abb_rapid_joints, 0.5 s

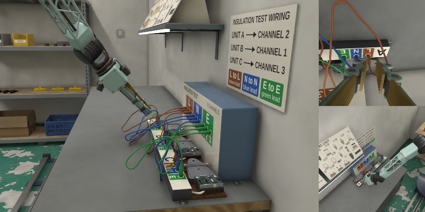R joints -60 61 74 -69 29 123, 725 892 105, 64 19 -74, -1 97 24, 21. Torso joints 157. Base. Camera 618 -262 404, 14 96 -24, 99 -14 1
MoveAbsJ [-60.0,61.3,74.0,-69.4,29.5,122.9], vmax, fine, tool0;
g_MoveTo 21.0;
Set_torso [157.3];
Set_base [0.0,0.0,0.0];

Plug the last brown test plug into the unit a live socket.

MoveAbsJ [-63.7,51.2,85.5,-69.2,31.7,126.4], vmax, fine, tool0;
g_MoveTo 60.0;
